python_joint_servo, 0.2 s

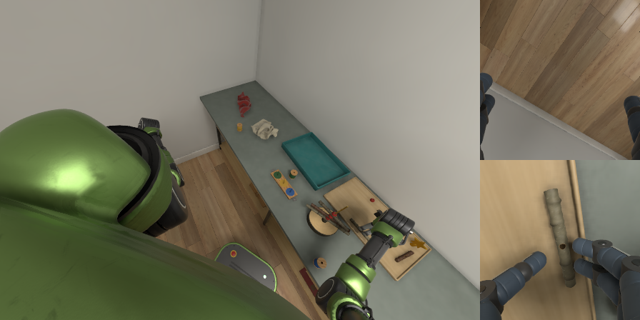R joints 18 9 91 -13 -64 -159, 553 -391 56, -3 3 -100, -80 60 4, 26, tips 0 -22 145, 12 21 147, -12 21 147. L joints 62 32 62 -37 -111 -71, 283 730 93, 0 0 -100, -100 0 0, 126, tips 0 75 145, 12 -74 147, -12 -74 147. Torso joints 681. Base. Camera 94 39 876, 48 30 -83, 53 -85 0
right.servo_j([0.310, 0.163, 1.585, -0.220, -1.123, -2.776])
right.gripper.move(0.026)
right.move_thumb(0.000, -0.022, 0.145)
right.move_index(0.012, 0.021, 0.147)
right.move_middle(-0.012, 0.021, 0.147)
left.servo_j([1.080, 0.564, 1.089, -0.654, -1.945, -1.235])
left.gripper.move(0.126)
left.move_thumb(0.000, 0.075, 0.145)
left.move_index(0.012, -0.074, 0.147)
left.move_middle(-0.012, -0.074, 0.147)
torso.move(0.681)
base.move(0.000, 0.000, 0.000)

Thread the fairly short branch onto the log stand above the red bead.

right.servo_j([0.307, 0.162, 1.579, -0.229, -1.112, -2.770])
right.move_thumb(0.000, -0.023, 0.145)
